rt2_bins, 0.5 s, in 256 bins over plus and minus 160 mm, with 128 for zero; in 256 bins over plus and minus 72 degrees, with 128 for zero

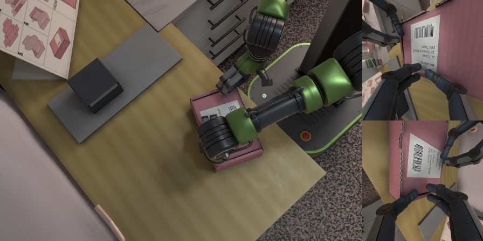R 471 -72 971, 70 -9 -71, 71 -9 70, 15, tips 0 -17 145, 12 16 146, -12 15 146. L 580 -21 972, -33 -57 -75, 39 65 -66, 7, tips 0 13 145, 12 -11 147, -12 -11 146. Base. Camera 773 222 1996, -13 -29 -95, -76 65 -9

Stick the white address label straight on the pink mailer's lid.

0 128 128 128 128 128 128 181 128 128 128 128 128 128 128 128 128 92 142 129 128 128 128 206 128 128 128 128 128 128 128 128 128 128 128 128
